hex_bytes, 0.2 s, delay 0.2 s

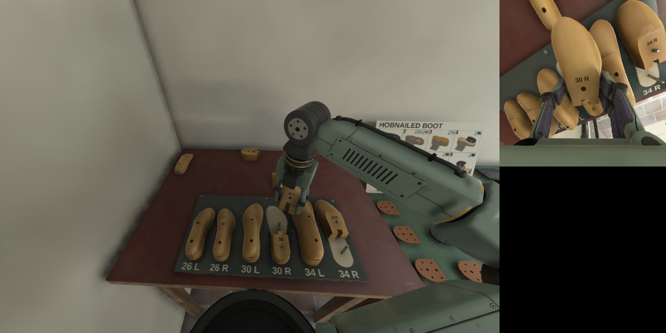R 114 399 310, 1 100 1, 85 0 -53, 55. Base. Camera 1351, 0 65 76, 100 0 0

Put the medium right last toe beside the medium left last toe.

79D7D48A77FB7FB7359F5800800800
